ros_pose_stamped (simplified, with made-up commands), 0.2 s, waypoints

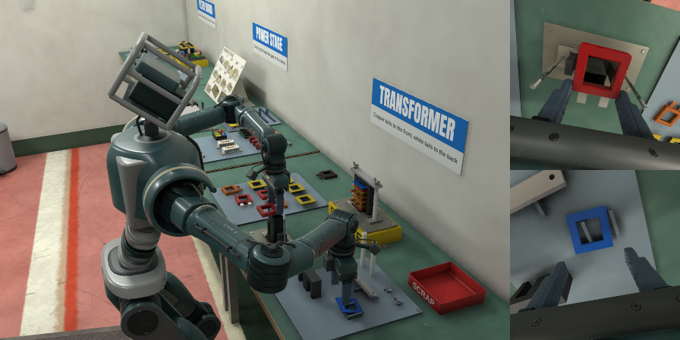R 420 -365 876, 0 0 -100, -16 -99 0, 76. L 385 -1 954, 0 1 -100, 1 100 1, 57. Base. Camera -149 -1358 1776, 29 85 -43, 94 -34 -4
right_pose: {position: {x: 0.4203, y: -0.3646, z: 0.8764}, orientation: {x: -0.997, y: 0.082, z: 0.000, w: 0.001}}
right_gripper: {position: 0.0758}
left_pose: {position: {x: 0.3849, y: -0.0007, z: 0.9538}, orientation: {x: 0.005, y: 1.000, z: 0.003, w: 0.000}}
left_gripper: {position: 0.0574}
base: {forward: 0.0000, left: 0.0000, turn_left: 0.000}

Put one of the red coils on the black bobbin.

right_pose: {position: {x: 0.4205, y: -0.3638, z: 0.8770}, orientation: {x: -0.997, y: 0.081, z: -0.001, w: -0.001}}
left_pose: {position: {x: 0.4084, y: -0.0039, z: 0.9498}, orientation: {x: 0.006, y: 1.000, z: 0.000, w: 0.003}}
left_gripper: {position: 0.0461}
base: {forward: 0.0005, left: 0.0000, turn_left: 0.000}
